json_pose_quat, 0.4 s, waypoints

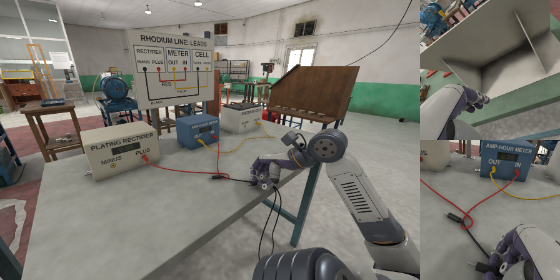R 226 -501 5, 27 38 -88, 82 -57 0, 0, tips 17 35 106, 19 57 107, 6 43 70, -10 40 62, -21 40 56. L 378 393 176, 0 0 -100, -100 0 0, 96, tips 15 12 123, 21 -106 124, 4 -106 125, -13 -107 122, -28 -104 102. Head -55 23. Camera 103 -76 335, 52 -75 -39, -82 -57 0
{"right": {"position": [0.226, -0.501, 0.005], "rotation": [0.111, -0.861, -0.448, -0.214], "gripper": 0.000, "thumb": [0.017, 0.035, 0.106], "index": [0.019, 0.057, 0.107], "middle": [0.006, 0.043, 0.070], "ring": [-0.010, 0.040, 0.062], "little": [-0.021, 0.040, 0.056]}, "left": {"position": [0.378, 0.393, 0.176], "rotation": [0.000, -0.707, 0.707, 0.000], "gripper": 0.096, "thumb": [0.015, 0.012, 0.123], "index": [0.021, -0.106, 0.124], "middle": [0.004, -0.106, 0.125], "ring": [-0.013, -0.107, 0.122], "little": [-0.028, -0.104, 0.102]}, "head": [-0.964, 0.405]}

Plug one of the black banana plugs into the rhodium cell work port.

{"right": {"position": [0.245, -0.568, 0.053], "rotation": [0.078, -0.909, -0.344, -0.223], "thumb": [0.017, 0.037, 0.105], "index": [0.019, 0.054, 0.106], "middle": [0.006, 0.043, 0.066], "ring": [-0.010, 0.041, 0.059], "little": [-0.021, 0.041, 0.052]}}
